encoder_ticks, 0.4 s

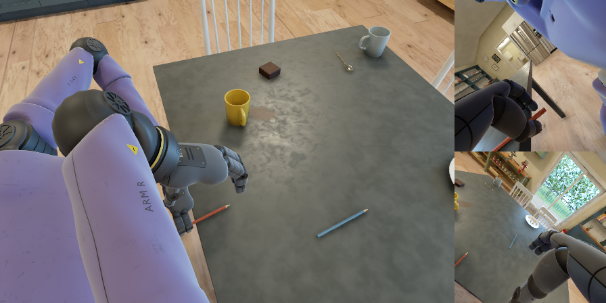R joints 144 11 -81 105 97 -98 95, 413 19 1132, 0 0 -100, 100 0 0, 83, tips 17 -11 104, 26 92 107, 7 92 107. L joints -66 113 42 133 116 -9 -54, 365 169 773, 4 -30 -95, -20 93 -30, 16, tips 17 -24 106, 26 -56 107, 7 -56 107. Torso joints 212. Camera 377 -243 1526, 17 62 -76, 95 -30 -2
3687,2172,1123,3242,3149,932,3127,83,17,-11,104,26,92,107,7,92,107,1295,3330,2527,3557,3372,1940,1430,16,17,-24,106,26,-56,107,7,-56,107,212

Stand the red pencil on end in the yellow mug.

3686,2172,1123,3241,3149,932,3126,83,17,-11,104,26,92,107,7,92,107,1281,3319,2508,3538,3824,1950,947,13,17,-26,105,26,-55,107,7,-55,107,212
